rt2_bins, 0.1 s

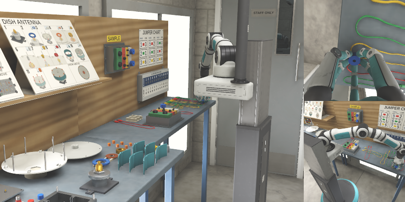R 411 -614 25, 0 0 -100, 81 -59 0, 28, tips 0 -22 147, 21 -7 147, 13 18 147, -12 17 146, -21 -7 147. Base. Camera -515 1938 540, 46 -87 -19, -88 -47 0

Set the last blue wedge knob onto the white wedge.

0 128 128 129 128 128 128 236 128 128 128 128 128 128 128 128 128 128 128 128 128 128 128 128 128 128
